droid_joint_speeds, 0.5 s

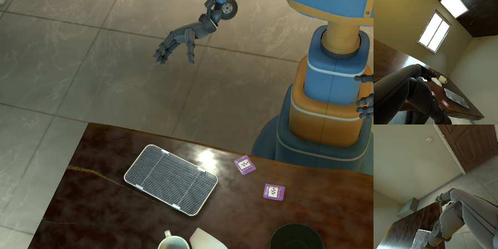R joints -16 60 -54 106 -47 -83 -135, 279 -468 989, 96 -6 -27, -13 -96 -25, 96, tips 17 -13 122, 29 106 124, 6 107 125, -18 107 121. L joints -24 25 -28 92 -12 27 90, 271 82 976, 21 -94 -27, -97 -16 -19, 96, tips 17 13 122, 29 -106 123, 6 -107 125, -18 -107 121. Torso joints 610. Camera 1322 14 2271, -52 -24 -82, -30 95 -9

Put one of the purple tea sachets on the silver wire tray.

[-0.02, -0.02, 0.03, -0.02, -0.02, 0.02, 0.00, 0.00, 0.000, 0.000, 0.000, 0.000, 0.000, 0.000, 0.000, 0.000, 0.000, 0.000, 0.000, 0.000, 0.08, 0.09, -0.15, -0.03, 0.36, 0.01, -0.29, 0.00, 0.000, 0.000, 0.000, 0.000, 0.000, 0.000, 0.000, 0.000, 0.000, 0.000, 0.000, 0.000, -0.090]
